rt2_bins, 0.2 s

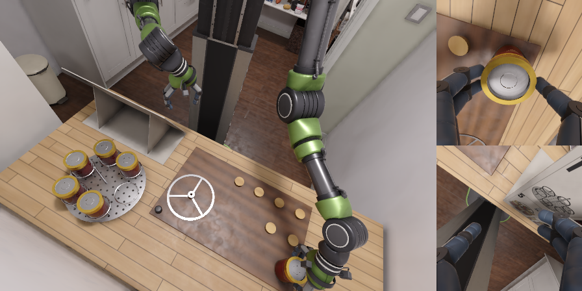R 185 -70 230, 0 0 -100, 53 -85 0, 77, tips 0 -48 146, 12 46 147, -12 46 147. L 588 451 114, 0 0 -100, 100 -1 0, 65, tips 0 41 145, 12 -40 146, -12 -41 146. Base. Camera 703 122 800, -56 -2 -83, -26 95 15

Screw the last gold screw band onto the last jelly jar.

0 128 128 128 128 128 128 99 128 128 128 128 128 128 128 128 128 128 128 128 129 129 62 153 128 128 128 128 128 128 128 128 128 128 128 128
